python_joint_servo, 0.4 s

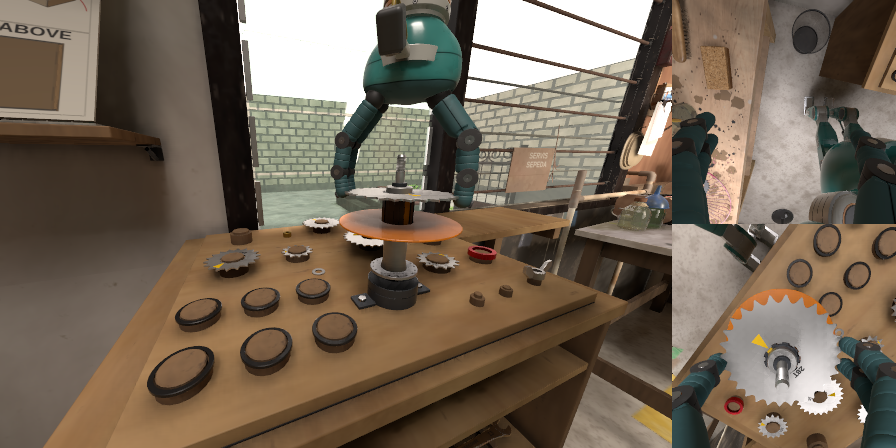R joints 106 91 -67 134 107 -86 33, 368 -233 149, 0 4 -100, 81 58 2, 108, tips 0 -65 146, 12 61 147, -12 61 147. L joints 59 137 -7 111 -39 102 -63, 301 367 361, 0 0 -100, 0 -100 0, 126, tips 0 75 145, 12 -74 147, -12 -74 147. Torso joints 405. Base. Head -30 16. Camera 180 -46 181, 83 -48 -27, -50 -87 0
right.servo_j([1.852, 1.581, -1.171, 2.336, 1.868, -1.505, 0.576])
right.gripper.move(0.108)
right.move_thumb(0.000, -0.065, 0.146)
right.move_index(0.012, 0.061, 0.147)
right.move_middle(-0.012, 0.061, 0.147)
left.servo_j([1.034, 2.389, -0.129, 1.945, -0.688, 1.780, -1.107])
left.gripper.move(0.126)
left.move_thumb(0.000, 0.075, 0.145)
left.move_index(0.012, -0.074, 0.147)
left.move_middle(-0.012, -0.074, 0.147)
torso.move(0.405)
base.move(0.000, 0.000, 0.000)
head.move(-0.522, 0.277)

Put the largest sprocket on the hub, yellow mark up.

right.servo_j([1.858, 1.568, -1.173, 2.351, 1.842, -1.519, 0.603])
right.gripper.move(0.094)
right.move_thumb(0.000, -0.055, 0.147)
right.move_index(0.012, 0.053, 0.148)
right.move_middle(-0.012, 0.053, 0.148)
